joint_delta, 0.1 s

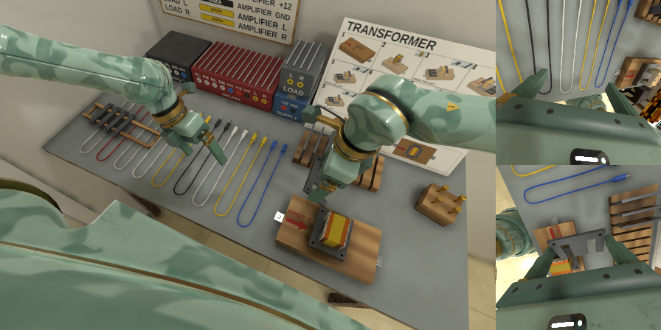R joints 95 20 -104 108 -119 81 -25, 400 -15 141, -1 13 -99, 100 1 0, 96. L joints 100 72 -123 122 106 -54 -128, 360 257 103, 1 -40 -91, -9 -91 40, 110. Torso joints 335. Base. Head 25 60. Camera 128 29 575, 46 22 -86, 43 -90 0

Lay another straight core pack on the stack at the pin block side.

R538381450485490607555489 L520550497461536429603500 B500500500 E501500
